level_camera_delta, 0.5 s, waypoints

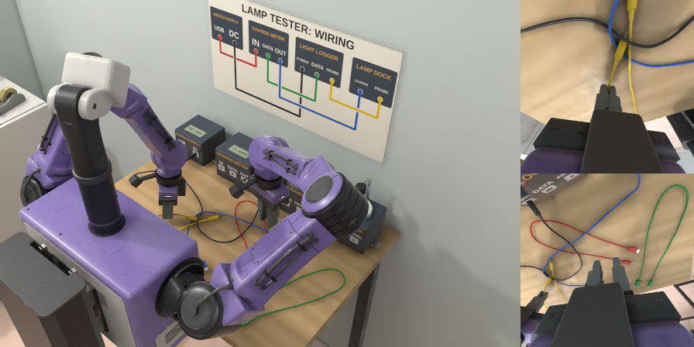R 19 972 962, 0 100 0, 63 0 -77, 21. L -260 1068 1078, -12 99 -2, 12 0 -99, 3. Base. Camera 1104, 0 65 76, 100 0 0

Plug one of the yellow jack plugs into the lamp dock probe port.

R500500500500500500500 L467451514497494527497 B500500500
